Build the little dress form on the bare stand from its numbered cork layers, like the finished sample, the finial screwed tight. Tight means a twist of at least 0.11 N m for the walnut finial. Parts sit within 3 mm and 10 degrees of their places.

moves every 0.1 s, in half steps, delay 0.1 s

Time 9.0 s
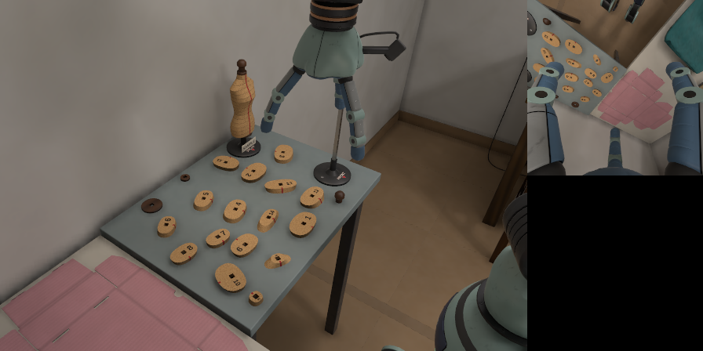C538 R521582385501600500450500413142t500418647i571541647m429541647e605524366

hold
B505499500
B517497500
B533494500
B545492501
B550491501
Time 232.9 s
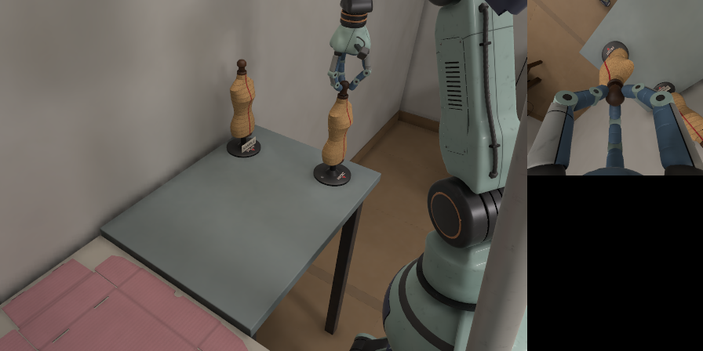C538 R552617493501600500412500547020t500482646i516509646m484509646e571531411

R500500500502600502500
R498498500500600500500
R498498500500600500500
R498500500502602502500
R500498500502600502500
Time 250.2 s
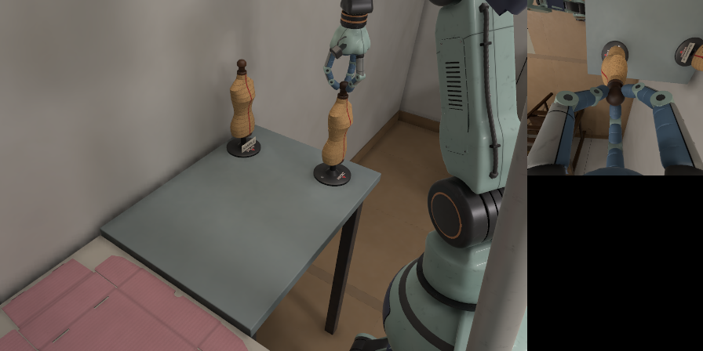C538 R552617493500600500459500591020t500482646i517509646m485509646e571531411

R498498500500600500500
R498498502502602502500
R500498502502602502500
R500498500502600500500
R498498502500600500500
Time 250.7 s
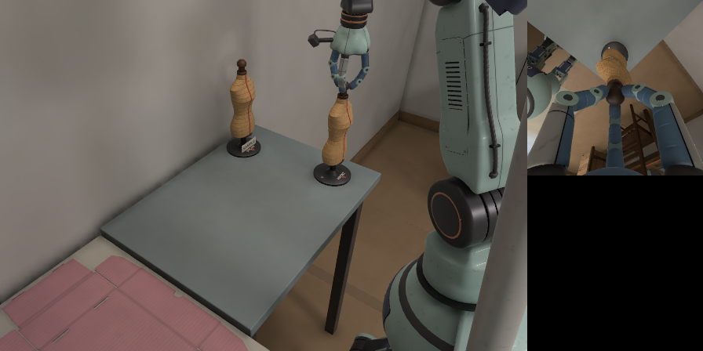C538 R552617493500600500551500586020t500482646i516509646m484509646e571531411

R500498502500600502500
R500498502502602502500
R500498500502602500500
R500498502500602500500
R500500502500580500500t500518491i476490486m519484487
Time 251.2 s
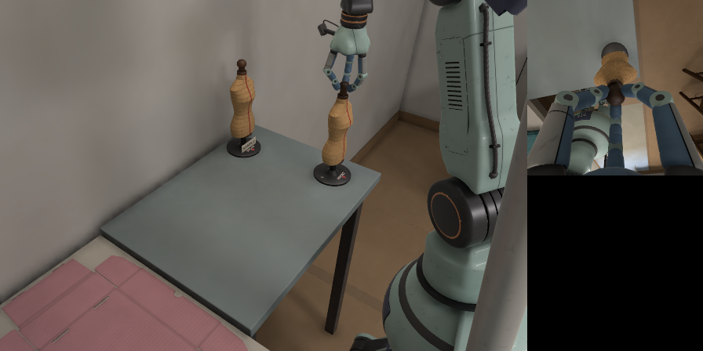C538 R552617493500600500600500509020t500482646i517508647m486510646e571531411

R500498502500536500500
R500498502500510500500i475494486m516480487
hold
Ri474495486m516479487
Rt500509496i487496494m509491494
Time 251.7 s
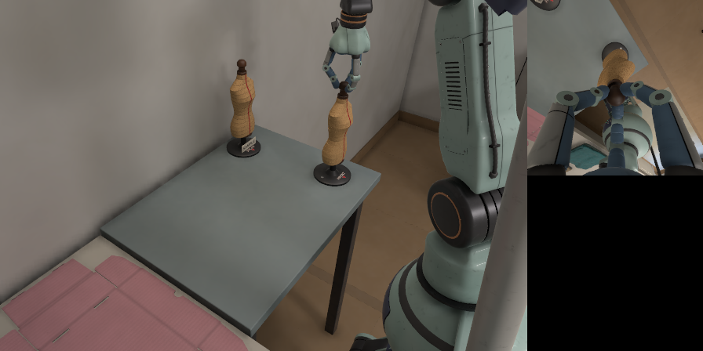C538 R552617493500600500596500473020t500482646i518506646m487512646e571531411

Rt500499500i500499500m501500500
Rt500498500i502501500m499501500
Rt500496500i504502500m497502500
Rt500490500i508506500m491504500
Rt500477500i518513500m477509499
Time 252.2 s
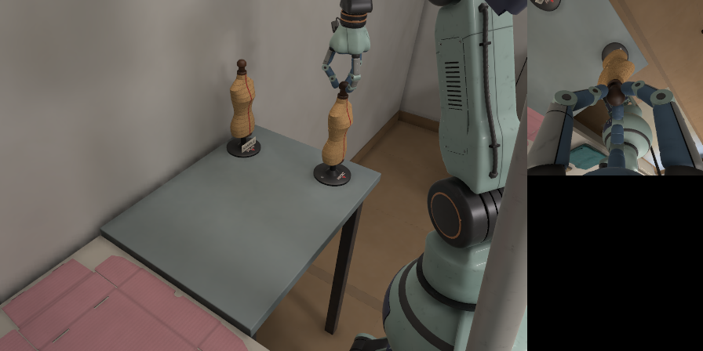C538 R552617493500600500596500473025t500480646i520507647m484514647e571531411

Rt500470500i524517500m471513500
Rm477510500
Rm488505500
Ri504504500
hold
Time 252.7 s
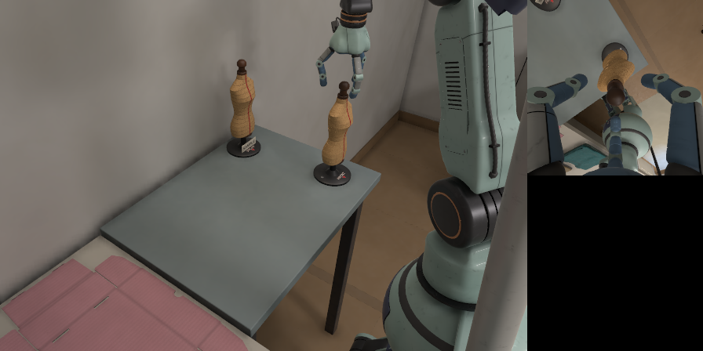C538 R552617493500600500596500473086t500448647i544524647m456526647e571531411

hold
R500490498
R500474498
R503452494
R506432485
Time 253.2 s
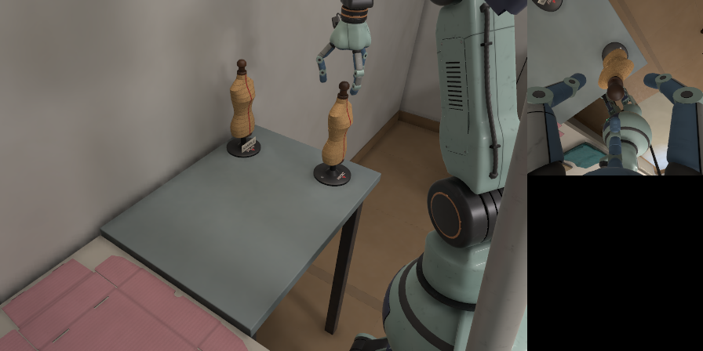C538 R552613493500600500596500473088t500447646i545526647m455526647e571531410

R511424469
R515428454
R517436452
R514454462
R508474477
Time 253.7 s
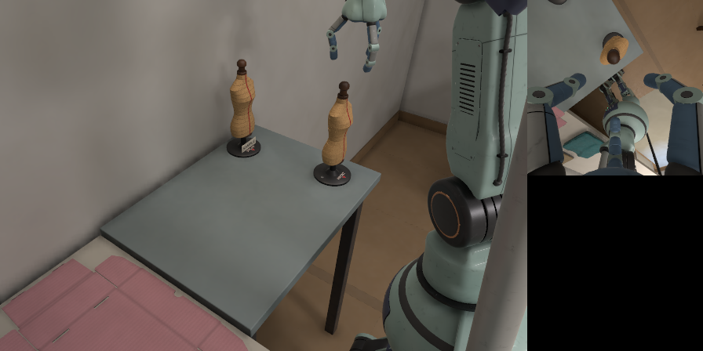C538 R555594483500600501596500473088t500447646i545526647m455526647e574527399

hold
R500498500
hold
hold
R497512508500494500500t500512500i490494500m510494500
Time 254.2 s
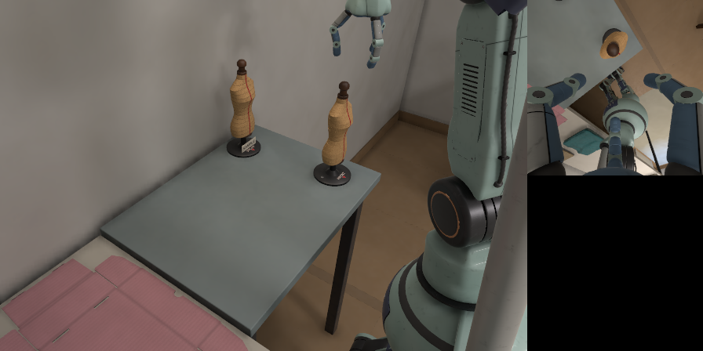C538 R556592481500600500596500473088t500447646i545526647m455526647e574526396

R493524517500488500500
R489538531500482500500t500512500i490494500m510494500
R488548539500476500500t500512500i489494500m511494500
R486554540500476500500t500512500i489494500m511494500
R486552536502478500500t500512500i488493499m511494500
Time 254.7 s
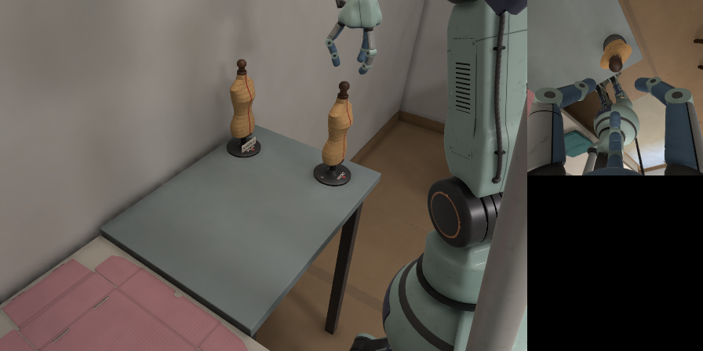C538 R554601488500600500599500488057t500464647i532519647m468518647e573528402

R492548525502484500500t500504499i494496498m506497498
R496544514500492500500t500514495i482489492m518489492
R497538506500496500500t500505499i494497498m506496498
R500530502t500514495i484491493m516490493
R500526500t500499501i500500502m499500502
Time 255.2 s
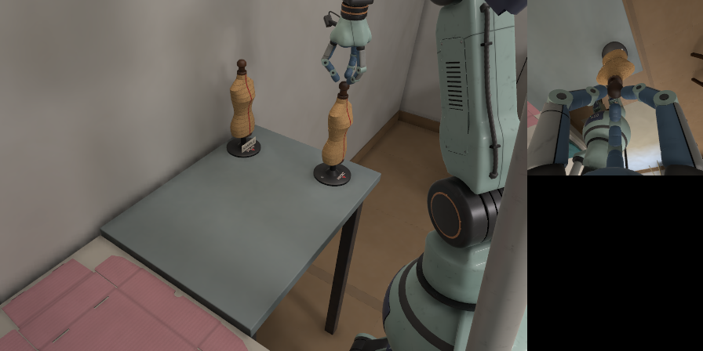C538 R552613493501600500600499499022t500479644i516509643m484509643e571531410

R500522500t500494503i508504504m493504504
R500518500i511507506m489507506
Ri510506504m490506504
Ri504503501m496503501
Ri501500500m500501500
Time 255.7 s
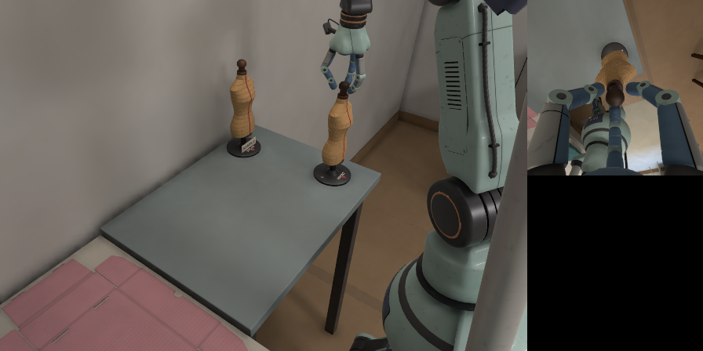C538 R552617493500600500600500499037t500474647i523513647m477513647e571531411

Rt500506500i494497500m505497500
Ri495497500m505497500
Rt500506500i495497500m505497500
Rt500506500i494497500m505497500
Rt500501500i494497500m505497500
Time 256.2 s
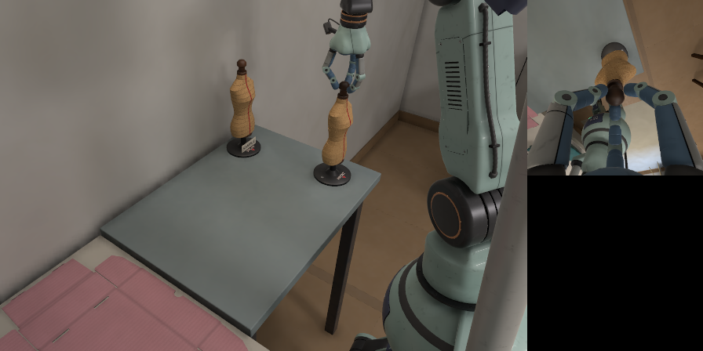C538 R552617493500600500600500499026t500480647i519511647m481511647e571531411

R500500500i494497499m505497499
Rt500506498i494496497m506497497
Rt500514494i486492492m514492492
Rt500520490i478487486m522488486
Rt500521489i477486484m523487485
R500500500500504500500t500520490
R500498500500530500500t500519490i478486485
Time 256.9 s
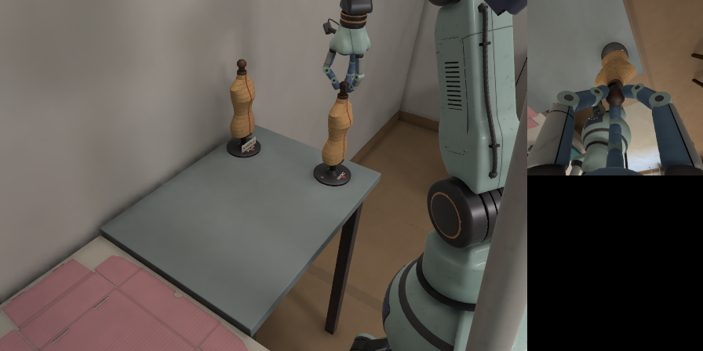C538 R552617493500600500600500498020t500482647i515509647m484509646e571531411

R500498500500554500500
R500498500502542500500m521485486
Ri475490485m519483486
R502498502500502500500
Ri473492485m517482487
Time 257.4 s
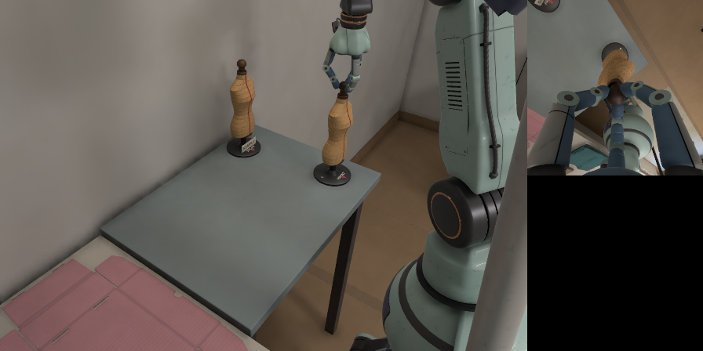C538 R552617493500600501596500471020t500482646i518506647m487512646e571531410

R502498502500502500500
R502498502500516500500i473492485m516481487
R502498502500528500500
R502498502500522500500i473493485m516479487
Ri472494485m515478487
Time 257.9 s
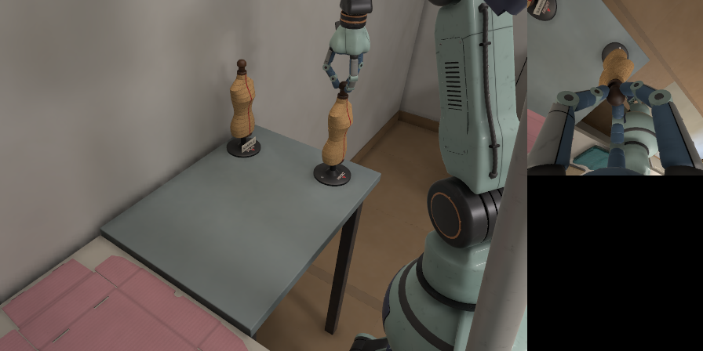C538 R552617493500600500592500460020t500482646i518505647m488513646e571531411

hold
Ri472496485m515476486
Rt500514493i481493489m515484489
Rt500505498i493499497m505493497
Rt500499500i502501500m500501500
Rt500497500i503502500m498501500
Rt500496500i504503500m496502500
Rt500484499i514511499m484506499
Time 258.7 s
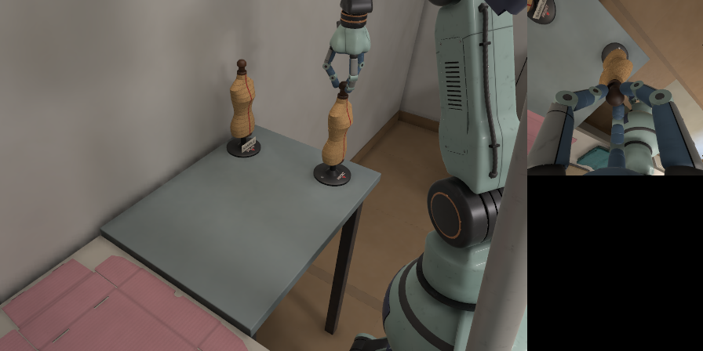C538 R552617493500600500591500458024t500480647i519506647m485514647e571531411

Rt500473499i522516500m475510499
Rt500472500i523517500m473511500
Rt500482500m482508500
hold
hold
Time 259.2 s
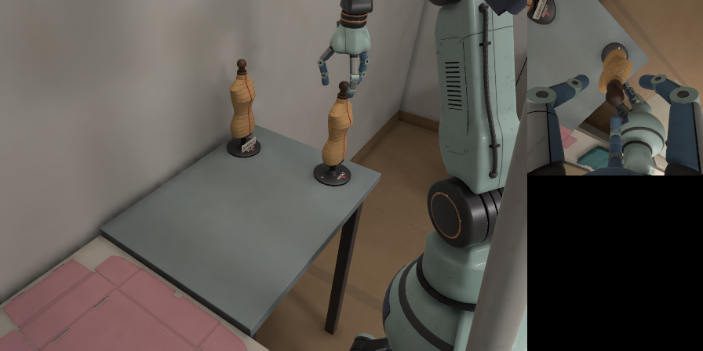C538 R552617493500600500591500458082t500450647i542523647m458525647e571531411

hold
R500498500m499500500
R500482500
R500462498
R504442488
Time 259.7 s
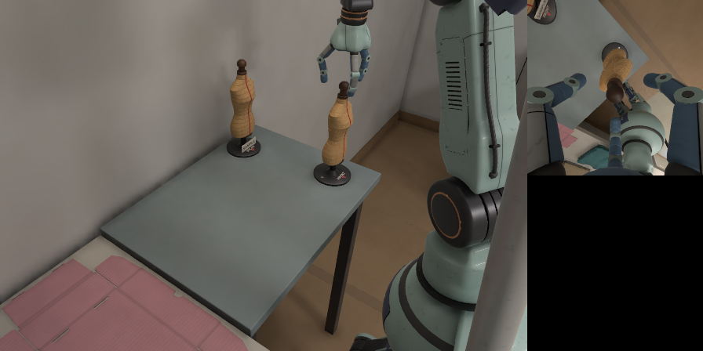C538 R552614493500600500591500458088t500448647i545526646m455526646e571531410

R508426475
R512422459
R516430450
R514446458
R510464471
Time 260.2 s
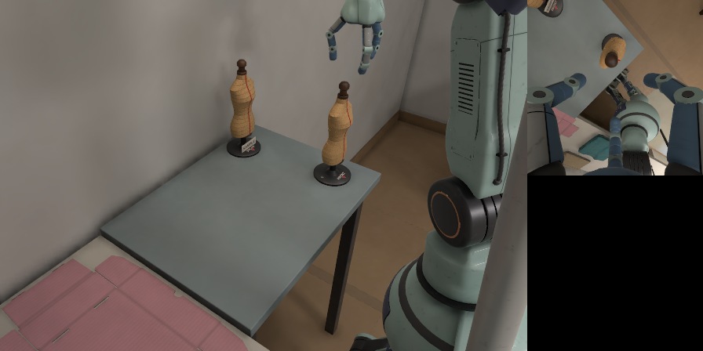C538 R555596484500600501591500458088t500448647i545526646m455526646e574527400

R506482487
hold
R500500500
R500500500
hold
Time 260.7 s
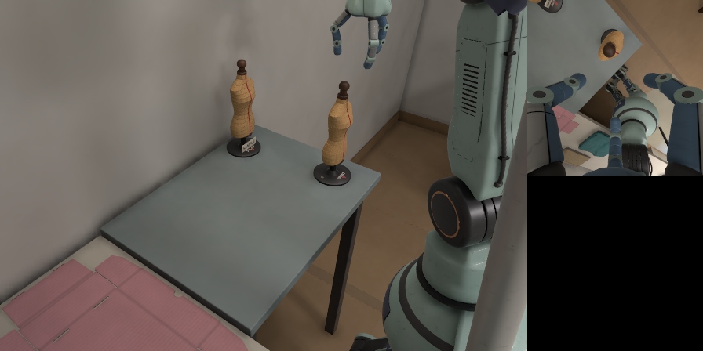C538 R556592481500600500591500458088t500448647i545526646m455526646e574526396

hold
hold
hold
hold
hold
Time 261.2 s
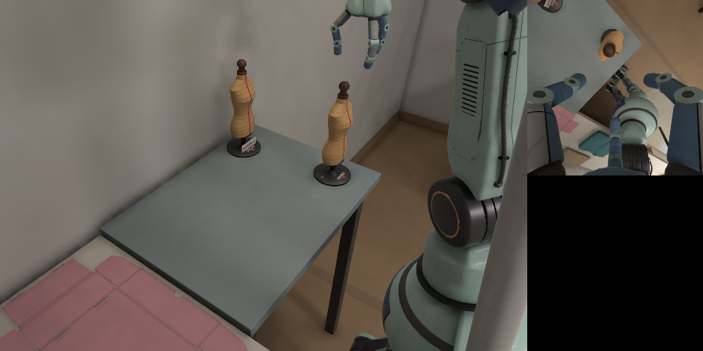C538 R556592481500600500591500458088t500448647i545526646m455526646e574526396

done
